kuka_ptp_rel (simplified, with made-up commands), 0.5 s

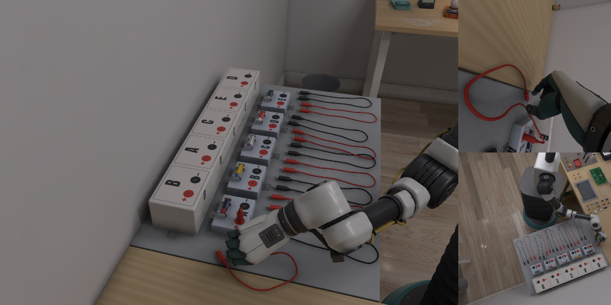R joints 33 6 74 -28 -59 -19, 627 -398 860, 8 -70 -71, 99 11 0, 13, tips 15 27 125, 15 66 125, 7 44 74, -10 40 66, -21 39 59. Torso joints 314. Base. Camera 994 29 1576, -49 -60 -63, -76 64 -2

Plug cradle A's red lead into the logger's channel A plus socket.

PTP_REL {A1 1.37, A2 -0.30, A3 -2.62, A4 -2.38, A5 -0.32, A6 2.96}
GRIP(12.2)
SET_thumb({thumb_x -0.2, thumb_y 0.3, thumb_z -0.9})
SET_base({forward 0.0, left 0.0, turn_left -0.05})
